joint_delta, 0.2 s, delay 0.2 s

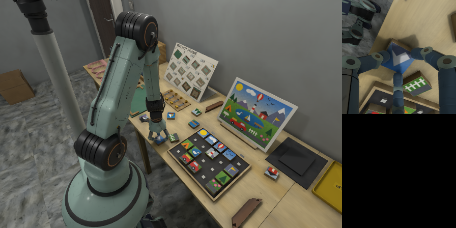R joints -31 31 139 -36 6 60, 255 168 30, 1 0 -100, 99 12 1, 43, tips 0 -26 145, 28 14 147, -28 14 147. Torso joints 295. Base. Camera 0 -418 805, 36 63 -69, 85 -53 -4

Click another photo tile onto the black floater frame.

R499488502547508453485t500504499i487495496m513495496 B500500500
